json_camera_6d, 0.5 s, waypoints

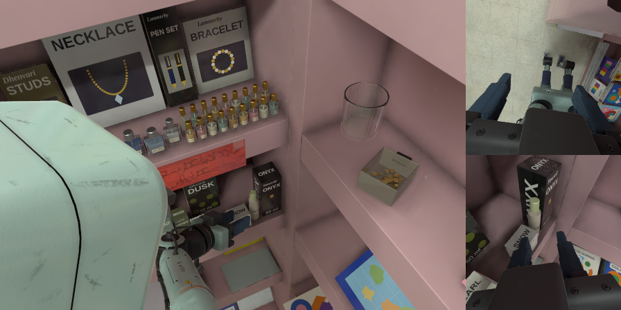R 12 163 899, 62 -17 77, 79 18 -59, 40. L -410 261 661, 8 69 72, 92 -33 21, 94. Camera 1803, -8 -69 -72
{"right": {"position": [0.012, 0.163, 0.899], "rotation": [0.032, -0.969, -0.244, 0.786, 0.175, -0.592], "gripper": 0.040}, "left": {"position": [-0.410, 0.261, 0.661], "rotation": [-0.376, -0.646, 0.664, 0.923, -0.326, 0.206], "gripper": 0.094}}

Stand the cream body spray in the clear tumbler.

{"right": {"position": [0.019, 0.126, 0.907], "rotation": [0.077, -0.841, -0.536, 0.765, 0.395, -0.509], "gripper": 0.040}, "left": {"position": [-0.410, 0.261, 0.661], "rotation": [-0.377, -0.645, 0.664, 0.923, -0.326, 0.206], "gripper": 0.094}}
